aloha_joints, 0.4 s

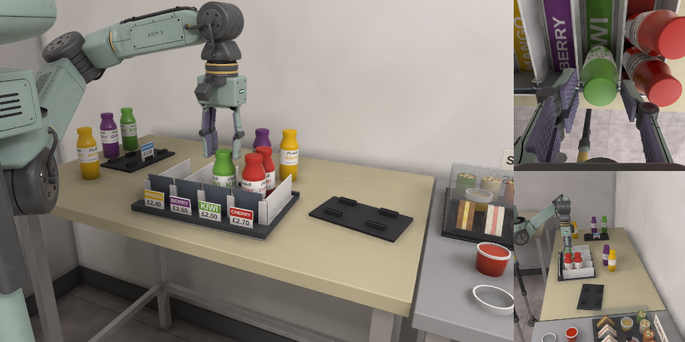R joints -36 113 66 115 -122 -100 -90, 553 -188 1001, 0 0 -100, 4 -100 0, 47. Torso joints 592. Base. Camera -127 -595 1241, 85 41 -34, 44 -90 1
[-0.620, 1.980, 1.148, 2.010, -2.129, -1.743, -1.573, 0.39, 0.592, 0.000, 0.000, 0.000]

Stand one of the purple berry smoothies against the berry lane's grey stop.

[-0.592, 1.991, 1.145, 1.869, -2.115, -1.814, -1.482, 0.39, 0.592, 0.000, 0.000, 0.000]
